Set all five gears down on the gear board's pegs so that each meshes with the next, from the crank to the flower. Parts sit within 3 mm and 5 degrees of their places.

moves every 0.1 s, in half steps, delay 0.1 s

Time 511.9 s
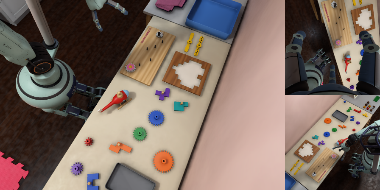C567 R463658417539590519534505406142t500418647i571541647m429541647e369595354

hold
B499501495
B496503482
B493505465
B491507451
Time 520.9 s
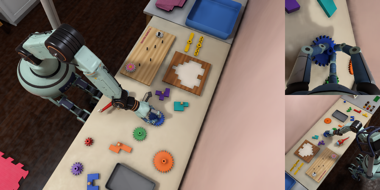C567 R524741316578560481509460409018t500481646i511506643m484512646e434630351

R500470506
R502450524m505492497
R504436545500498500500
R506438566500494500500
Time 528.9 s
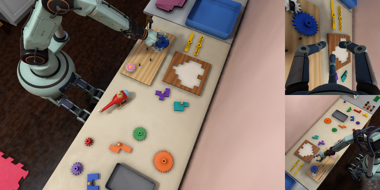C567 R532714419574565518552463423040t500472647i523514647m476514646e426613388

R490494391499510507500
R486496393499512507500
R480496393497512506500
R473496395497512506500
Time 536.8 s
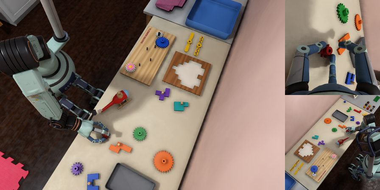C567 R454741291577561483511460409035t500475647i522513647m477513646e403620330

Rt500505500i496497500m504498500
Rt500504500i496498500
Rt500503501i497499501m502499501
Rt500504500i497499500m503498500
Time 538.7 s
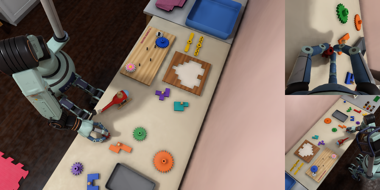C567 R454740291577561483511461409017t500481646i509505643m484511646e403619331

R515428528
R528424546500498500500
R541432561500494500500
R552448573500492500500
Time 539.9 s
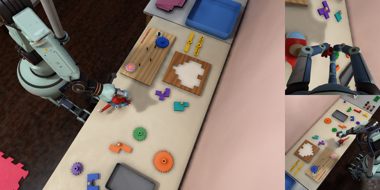C567 R484714333578562494524461411017t500481646i509505643m483510646e400601366

R555496590501486499500
R552498590501486499500
R549500593500486500500
R547500593500488500500
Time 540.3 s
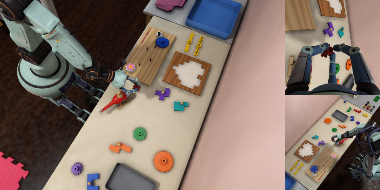C567 R498713356579562503533461414017t500481646i509505643m482510647e404602371

R545502595500488500500m506494496
R541504596500486500500
R538506597501486499500
R534508598501488499500
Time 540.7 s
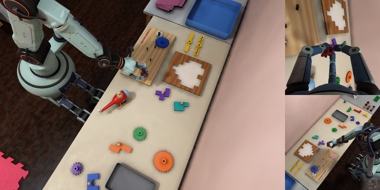C567 R508714377578562510541461418017t500481646i509505643m483510646e410604375

R533510600500488500500
R530512602500488500500
R526516601501490499500
R523518601501490499500
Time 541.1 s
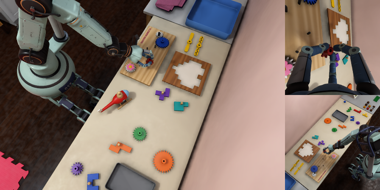C567 R514716397577562515547461421017t500481646i509505643m483510646e416606379

R523520601500490500500
R521524600500492500500
R521526597500494500500
R519526584
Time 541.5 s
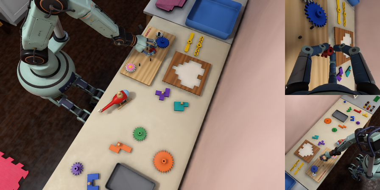C567 R520720419576562520552461424017t500481646i509505643m483510646e424612388

R519524567501496499500
R516520548
R511514532
R506508517
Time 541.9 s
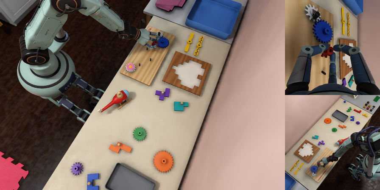C567 R524726435576562522554461425017t500481646i509505643m483510646e430618396

hold
hold
hold
R499502499
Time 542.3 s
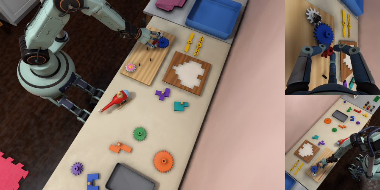C567 R525727437576561522554461425017t500481646i509505643m483510646e431619397

R497504500500496500500
R497508500500494500500
R499510499499494501500
R500510500
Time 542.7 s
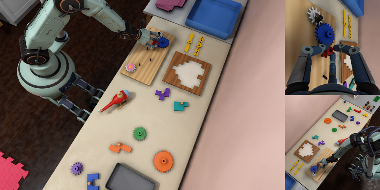C567 R524728437575562525557461428017t500481646i509505643m483510646e432620397

R500510500501498501500
R500510500
R500508500
R500508500
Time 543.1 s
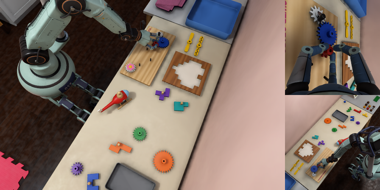C567 R524730437574562526558462428017t500481646i509505643m483510646e433621397

R500510500
R500512500
R500512500
R500510500
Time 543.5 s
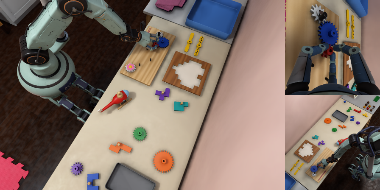C567 R524733437574562526558462428017t500481646i509505643m483510646e435622397

R500508500
R500510500
R500510500
R500510500
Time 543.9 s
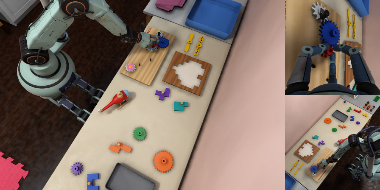C567 R524735437574562526558461428017t500481646i509505643m483510646e436623398

R500510500
R500508500
hold
hold
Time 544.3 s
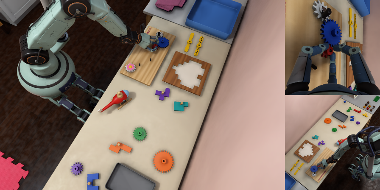C567 R524737437574562526558462428017t500481646i509505643m483510646e437625398

hold
Rt500503499m502497499
Rt500501500m501500500
Rt500498500i502501500m498501500
Rt500496500i504502501m496502500
Rt500492500i510506502m493503500
Rt500493500i511506502m493503500
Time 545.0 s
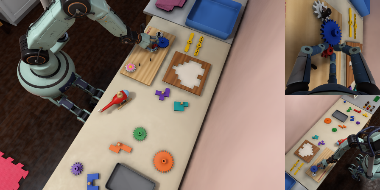C567 R524737437574562526558462428021t500479646i511506643m482512646e437625398

Ri510506502m497501500
Ri506504502
Ri504502501
Ri502501501
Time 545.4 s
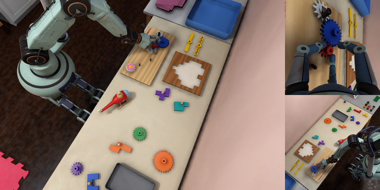C567 R524737437574562526558462428038t500472646i522513645m476514646e437625398

R499492499
R499478499
R497460489
R494442472
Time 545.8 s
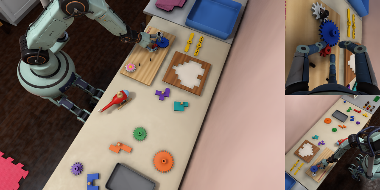C567 R524733437574562526558462428039t500472646i524514646m476514646e435623398

R486438448500504500500
R478452424500510500500
R476468409499514499500
R476480403499516499500
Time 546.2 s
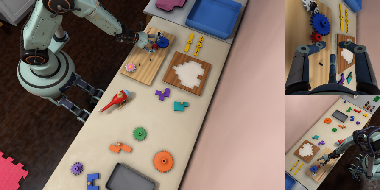C567 R520722423575562522554461425039t500472646i524514646m477514646e426614391

R475486402500520500500
R475490402500522500500
R474492399500522500500
R476494400499524499500
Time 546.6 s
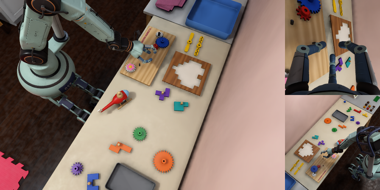C567 R514718401578561511542461418039t500472646i524514646m477514646e419608383

R475496402499526499500
R475498402499526499500
R473498400500528500500
R475500402500528500500
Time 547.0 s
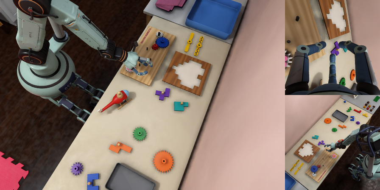C567 R508717379580561496525461412039t500472646i524514646m477514646e414606378

R475502402497528500500
R475502402497528500500
R473502403499526499500
R473504400499526499500
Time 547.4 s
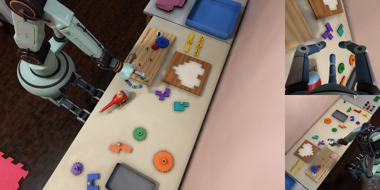C567 R502718357577560480507460408039t500472646i524514646m477514646e411604374

R473508400500526500500
R472510402500524500500
R472510402497522500500
R473510403497522500500
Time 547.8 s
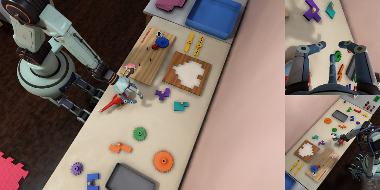C567 R496719334573560466490460409039t500472646i524514646m477514646e411605369

R473514403499520499500
R473520403500518500500
R478524413500514500500
R484528427500508500500
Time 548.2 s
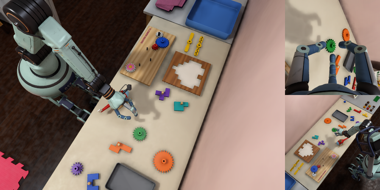C567 R489723313567560456477460411039t500472646i524514646m477514646e412608362

R491528445497504500500
R498526468
R501520484
hold
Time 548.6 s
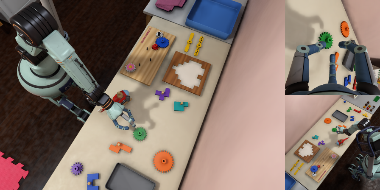C567 R488729302566559454475459412039t500472646i524514646m477514646e416613355

hold
hold
hold
R510508495
R518516490501500501500
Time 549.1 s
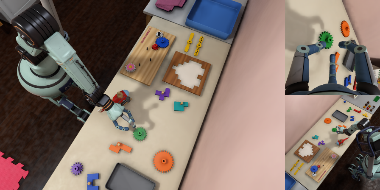C567 R488729302566559454475459412039t500472646i524514646m477514646e417614354

R528526482
R533530479503502500500
R533530479
R529528481
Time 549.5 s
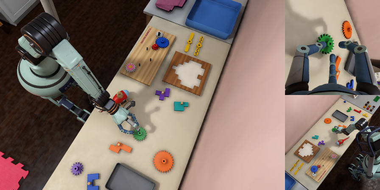C567 R494735298566560454475461412039t500472646i524514646m477514646e422619351

R524524484
R519518485
R515512490
R510510493
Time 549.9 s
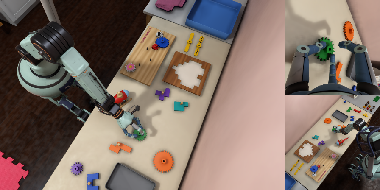C567 R499740294566560454475461412039t500472646i524514646m477514646e426625348

hold
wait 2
Rt500511500i491495500m509495500
Rt500503499i497498499m503498499
R501500499t500503500i497498500m502498500
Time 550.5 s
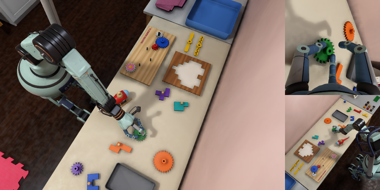C567 R500741294566560454475461412036t500474647i522513647m478513646e427626347

Rt500500501i496498500
Rt500504499i496498499m504498499
Rt500507498i492496497m508496498
Rt500505500i498499501m503498501
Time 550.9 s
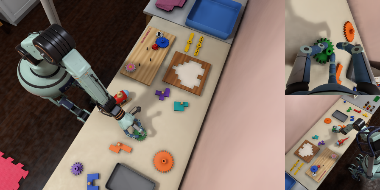C567 R500741293566560454475461412027t500478647i517510646m480511646e428626347

Rt500502500i499499500m501499500
Rt500505498i496497498m504495497
Rm506494496
Rt500507497i494497497m507493496
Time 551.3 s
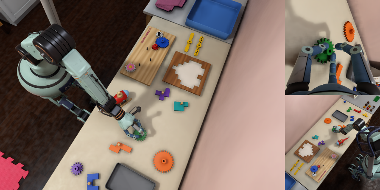C567 R500741293566560454475461412022t500480647i513508645m482512646e428626347

Rt500506498i496498499
Ri498499500
hold
hold
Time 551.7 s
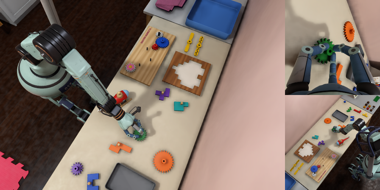C567 R500741293566560454475461412016t500481646i508505643m483512646e428626347

hold
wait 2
R499492501
R499476504m505492497
R500456517
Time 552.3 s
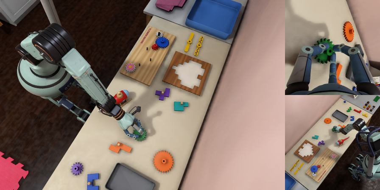C567 R500740294566560454475461412016t500481646i508505643m483512646e427626347

R503438538500498500500
R505434562500494500500
R505444585499488501500
R507458597500482500500
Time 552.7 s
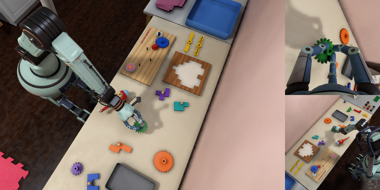C567 R501727304567560456477460411016t500481646i508505643m483511646e421617354

R506470605500480500500
R507480606500478500500
R509488607500474500500
R507492609500472500500
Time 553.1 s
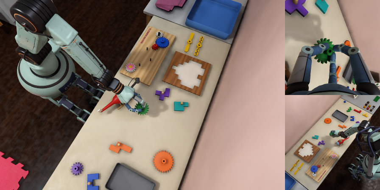C567 R503721327573560467492460409017t500481646i508505643m483511646e416609364

R506494607501472501500
R509496607501470501500
R509500607501468499500
R507500609501468499500
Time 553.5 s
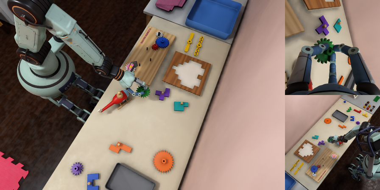C567 R505720352578560483511460409017t500481646i508505643m483511646e414607370

R507500609500468500500
R507502609500468500500
R509506607501470501500
R509508607501470501500
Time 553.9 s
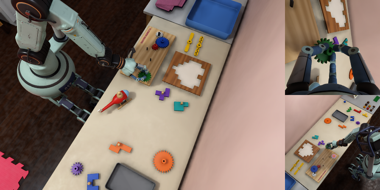C567 R507720376580560501532459414017t500481646i508505643m483511646e414606374

R509510607501470499500
R509512607501472499500
R507514609500474500500
R507516609500478500500
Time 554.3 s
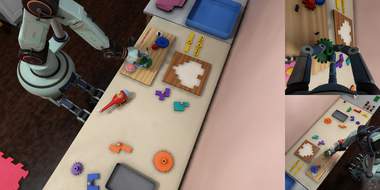C567 R509722400578560518549459423017t500481646i508505643m483511646e418608379

R509518607501480499500
R507518597503484500500
R505516588501488501500
R505512568500494500500
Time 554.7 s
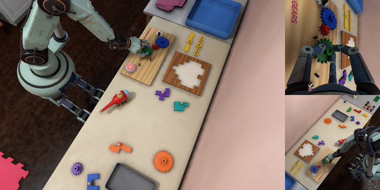C567 R511726426575560529559460430017t500481646i508505643m483511646e425613389

R504508548
R502504527t500506498m505491497
R500502511
hold
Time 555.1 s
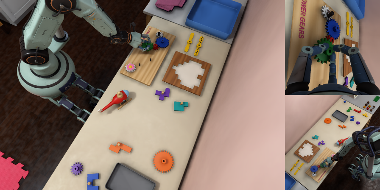C567 R511728433575560529560460431017t500481647i508505643m483511646e427615393

hold
hold
R500502500500506500500
R500504500499510501500
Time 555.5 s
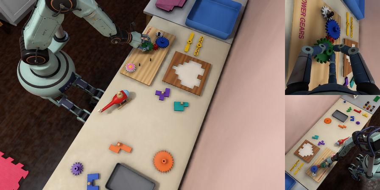C567 R511728433575560529559460430017t500481647i508505643m482510646e427615393

R499508501499510501500
R499510501499506501500
R500510500
R500510500500502500500
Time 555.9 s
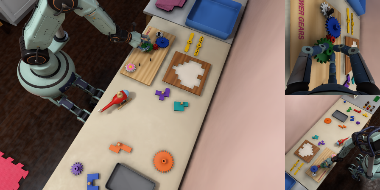C567 R511730433576561524556460427017t500481647i508505643m482510646e428616395

R500510500
R500510500
R500510500
R500510500
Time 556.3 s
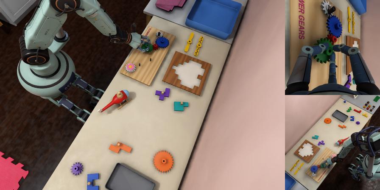C567 R511732433576561524555460427017t500481647i508505643m482510646e430617396

R500512500
R500512500
R501510499
R500510497
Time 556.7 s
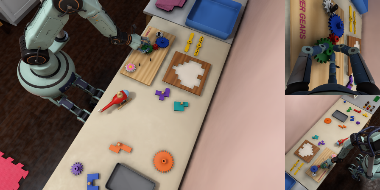C567 R511735433576561524555460427017t500481647i508505643m482510646e431619396

R499510499
R500510500
R500506500
hold
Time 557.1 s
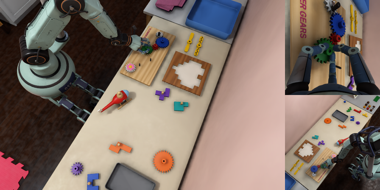C567 R511736433576561524555460427017t500481647i508505643m482510646e433620397

hold
Rt500505498m505494497
Rt500502499m502498499
Rt500499500i501501500m499500500
Rt500497500i503502500m497501500
Rt500495500i505503500m495502500
Rt500491500i512507502m492504500
Rt500494500i512507503m495503500
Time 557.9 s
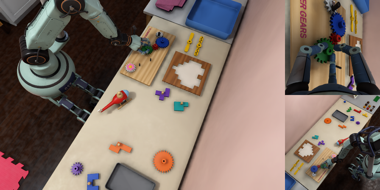C567 R511736433576561524555460427025t500476647i511507643m479512646e433620397

Ri510506503m498501500
Ri506503502
Rt500501500
R500496500
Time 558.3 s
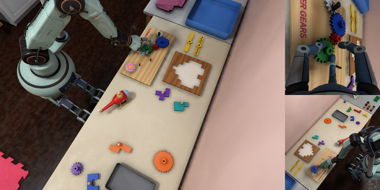C567 R511736433576561524555460427039t500472647i523513646m476514646e433620397

R500484497
R501470490
R502462463
R504458432
